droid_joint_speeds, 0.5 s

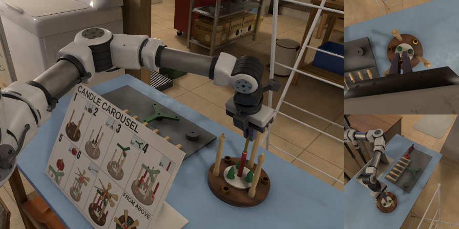R joints -30 98 90 95 102 80 -68, 831 -166 185, 37 0 -93, 1 -100 0, 7. Torso joints 675. Base. Camera 199 -473 685, 60 57 -56, 71 -70 5

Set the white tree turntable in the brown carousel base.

[0.00, 0.00, 0.00, 0.00, 0.00, 0.00, 0.00, 0.69, 0.000, 0.000, 0.000, 0.000]
